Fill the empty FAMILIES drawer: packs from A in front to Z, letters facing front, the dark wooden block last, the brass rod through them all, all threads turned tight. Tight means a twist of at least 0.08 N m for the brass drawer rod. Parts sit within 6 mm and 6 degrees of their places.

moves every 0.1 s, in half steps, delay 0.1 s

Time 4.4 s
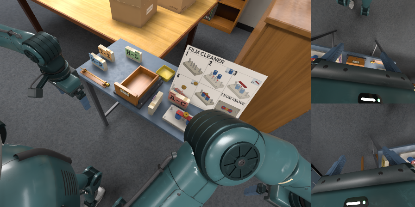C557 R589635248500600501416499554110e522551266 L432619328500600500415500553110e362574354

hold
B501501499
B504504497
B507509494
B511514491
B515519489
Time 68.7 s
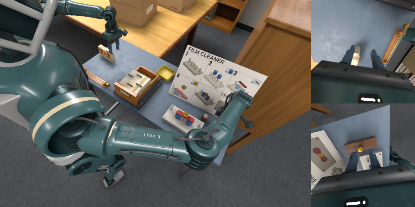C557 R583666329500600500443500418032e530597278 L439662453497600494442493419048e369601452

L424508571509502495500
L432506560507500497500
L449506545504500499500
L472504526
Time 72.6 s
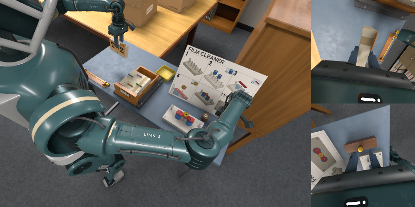C557 R583666329500600500443500418032e530597278 L453650447489599493444488418028e381598453

L586490438497498508500
L586488438497498508500
L585488436495498507500
L585488436495498507500
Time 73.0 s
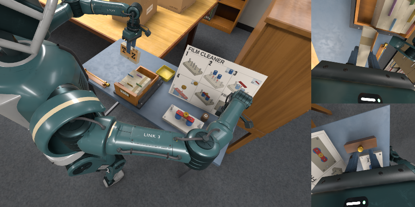C557 R583666329500600500443500418032e530597278 L471648434483598490446483418028e403597449

L584490438495498507500
L582496440495498507500
L566518451497498506500
L546540467
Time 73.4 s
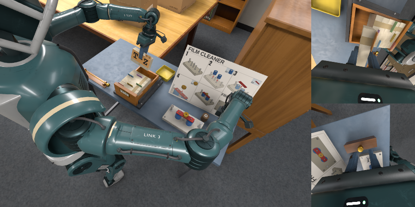C557 R583666329500600500443500418032e530597278 L489647421478596486448476418028e424597438

L522550485500500502500
L507542495498500500500
L500526500
hold
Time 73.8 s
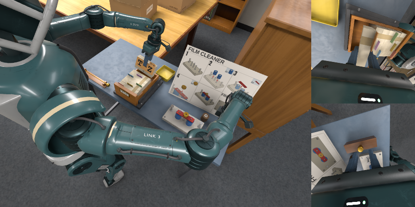C557 R583666329500600500443500418032e530597278 L493656418477596485449475418028e431601432

hold
hold
L501508496500500502500
L499518492502498502500
L498522490
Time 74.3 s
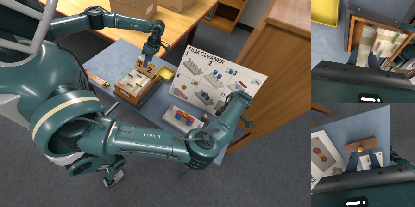C557 R583666329500600500443500418032e530597278 L493658417476596485449475418028e431602432

L498518490
L501512492
L505506493498500500500
L505506497496500497500
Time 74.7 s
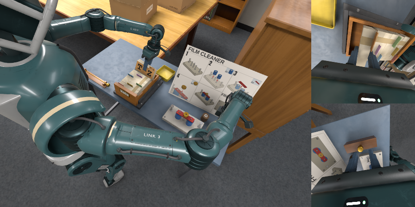C557 R583666329500600500443500418032e530597278 L493661415476596486450475417028e431604432

L498512502495500493500
L495520503494500489500
L495526503494500489500
L493532503493500491500
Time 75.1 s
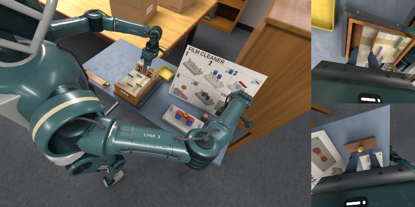C557 R583666329500600500443500418032e530597278 L493665416481597482448475418028e429606433

L494536501495500493500
L494526499497500495500
L496514497
L498508498
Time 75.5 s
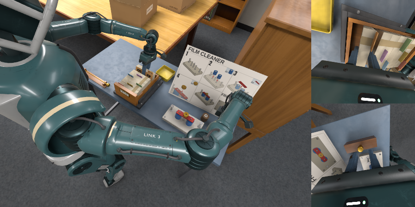C557 R583666329500600500443500418032e530597278 L491671416486597479447475419028e425610436

L498506498
hold
L500500500
hold
L500500500
L500500500500500500510
